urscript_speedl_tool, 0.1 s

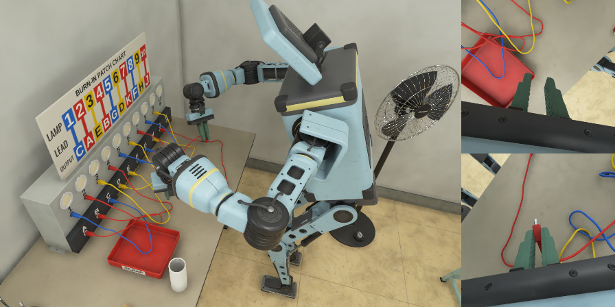R -64 920 1128, 27 87 -42, -84 0 -55, 11. L -143 809 695, -5 97 24, 96 -2 27, 22. Base. Camera 1016, 3 67 74, 100 -5 0

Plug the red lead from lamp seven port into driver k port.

speedl(in_tool([-0.074, 0.012, -0.055, -0.49, 0.02, 0.86]), a=5) # right
rq_move(255) # right
speedl(in_tool([0.000, 0.000, 0.000, 0.00, 0.00, 0.00]), a=5) # left
rq_move(205) # left
set_base([0.000, 0.000, 0.00])
